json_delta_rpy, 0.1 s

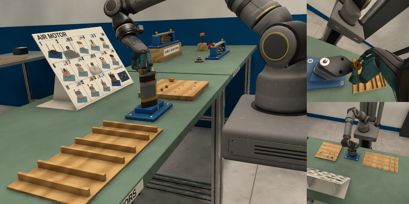R 453 10 134, 0 0 -100, -86 52 0, 18, tips 13 18 91, 14 61 92, 6 37 62. Base. Camera 50 783 306, 41 -86 -29, -91 -42 -5

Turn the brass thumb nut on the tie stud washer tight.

{"arm": {"position": {"x": 0.0, "y": -0.4, "z": -0.4}, "rotation": {"roll": 0.4, "pitch": -0.1, "yaw": 0.3}, "grip": 0.22}}
